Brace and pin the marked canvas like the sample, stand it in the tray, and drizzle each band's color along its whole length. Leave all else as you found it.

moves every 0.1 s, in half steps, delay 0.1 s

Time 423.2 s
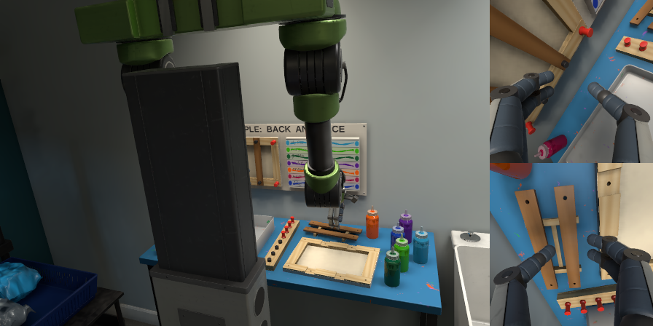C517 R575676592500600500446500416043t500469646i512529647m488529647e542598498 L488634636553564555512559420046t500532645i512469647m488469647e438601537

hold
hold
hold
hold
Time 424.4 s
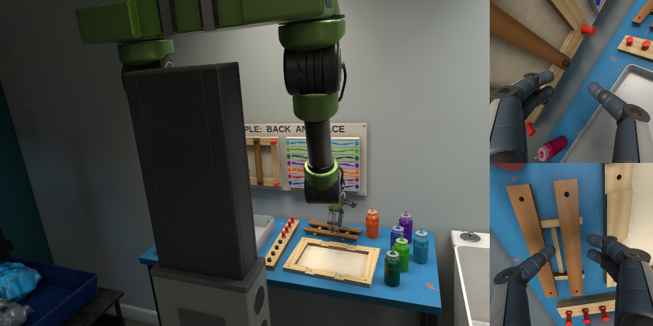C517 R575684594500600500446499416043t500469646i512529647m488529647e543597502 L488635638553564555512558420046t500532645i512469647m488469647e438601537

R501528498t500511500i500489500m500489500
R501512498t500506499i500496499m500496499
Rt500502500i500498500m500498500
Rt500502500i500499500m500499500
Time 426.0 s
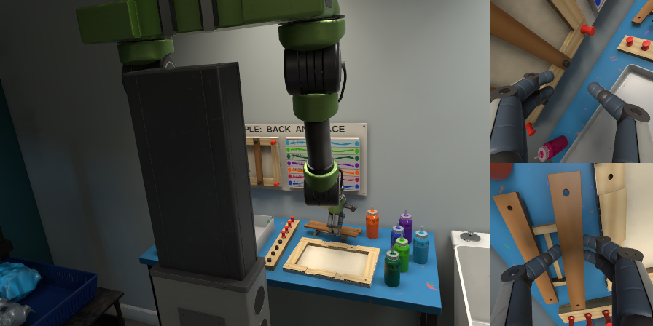C517 R574683587500600500434500425024t500480644i512521646m488521646e540601493 L488635638553564555512558420046t500532645i512469647m488469647e438601537

R483496391500580500500
R483500389498582499500
R483502389498582499500
R483502389498582499500
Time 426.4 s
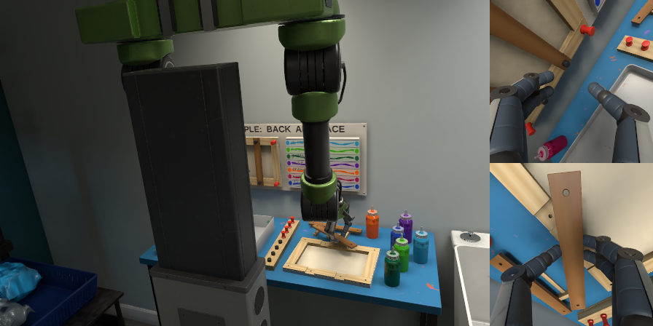C517 R571682569500600500407500463024t500480644i512521646m488521646e536604480 L488635637553564555512558420046t500532645i512469647m488469647e438601537

R483502389500582500500
R483502389500582500500
R484502392498580499500
R484500398498576499500
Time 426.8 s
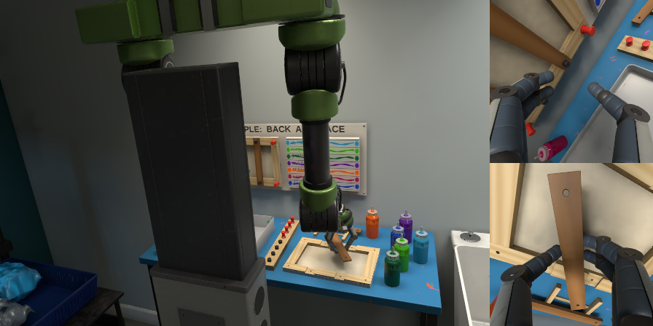C517 R568683551500600501401500510024t500480644i512521646m488521646e533605469 L488635638553564555512558420046t500532645i512469647m488469647e438601537

R487500416498562499500
R490500440499546502500
R494500467499526502500
hold
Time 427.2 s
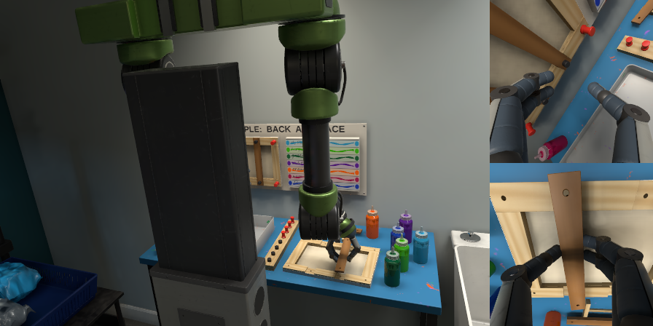C517 R566683538500600500410500544024t500480644i512521646m488521646e532605463 L488635637553564555512558420046t500532645i512469647m488469647e438601537

hold
hold
R506508506
R511516512
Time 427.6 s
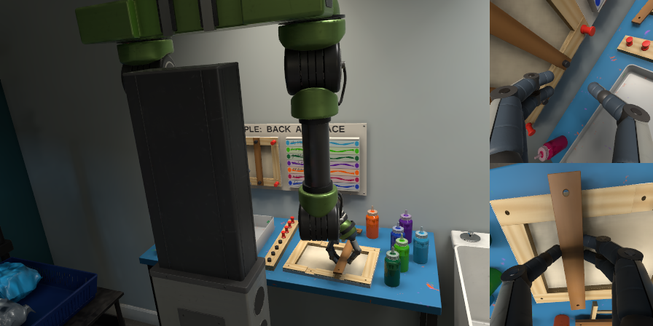C517 R566683537500600500411500546024t500480644i512521646m488521646e532605463 L488635638553564555512558420046t500532645i512469647m488469647e438601537

R514524515
R511524512
R506520506
R503514503
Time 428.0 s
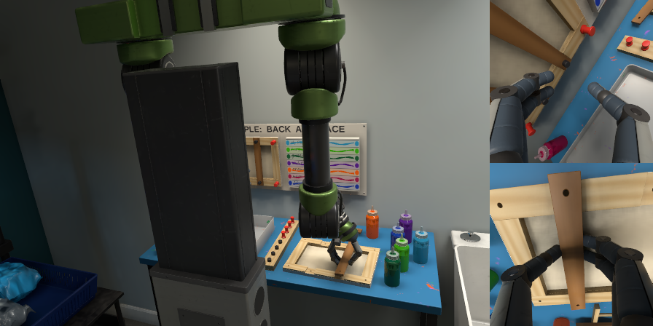C517 R568687539499600500411500546024t500480644i512521646m488521646e533605467 L488635638553564555512558420046t500532645i512469647m488469647e438601537

R500508500
R498506499
R496504499t500518493
R498506499
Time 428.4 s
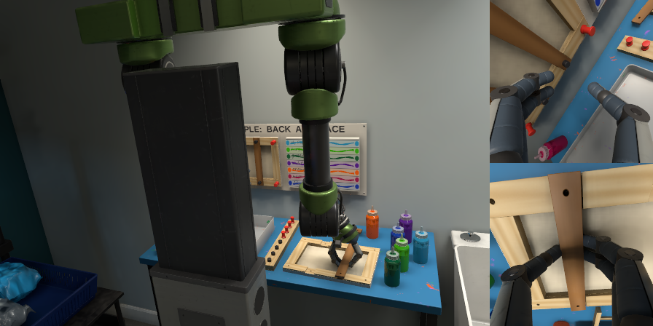C517 R568689540500600500411500546024t500480644i512521646m488521646e533605468 L488635637553564555512558420046t500532645i512469647m488469647e438601537

hold
hold
hold
hold
